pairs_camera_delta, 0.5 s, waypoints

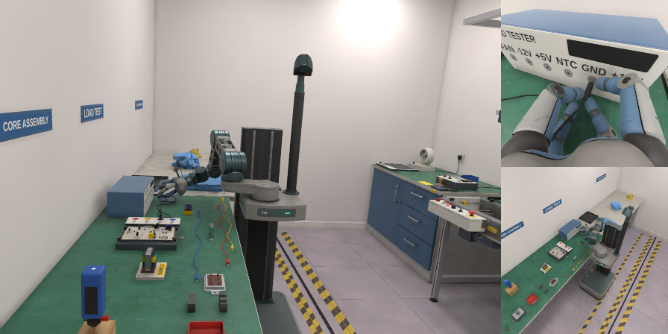R -496 156 2040, -82 43 -37, -14 48 86, 6, tips 0 -14 157, 38 0 157, 0 11 158, -28 0 158. Base. Camera 607, 6 -98 -18

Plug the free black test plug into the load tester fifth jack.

position x=+0 y=+1 z=-2 thumb thumb_x=+0 thumb_y=+0 thumb_z=+0 index index_x=-10 index_y=+0 index_z=+0 ring ring_x=+9 ring_y=+0 ring_z=+0 | base forward=+0 left=+0 turn_left=+0.0
